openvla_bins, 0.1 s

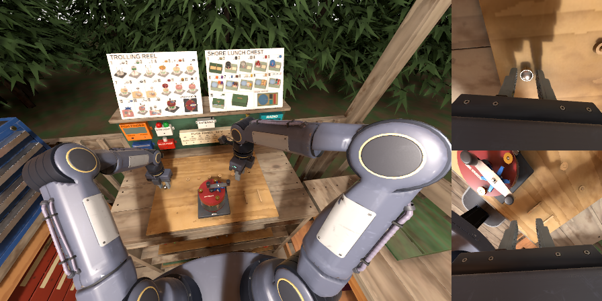R 58 97 619, 0 71 70, 49 -61 62, 31. L -322 188 797, 0 72 70, 100 2 -2, 32. Base. Camera 723, 0 -71 -70

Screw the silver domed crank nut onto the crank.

145 127 131 128 151 151 71 128 128 128 128 128 128 74 128 128 128
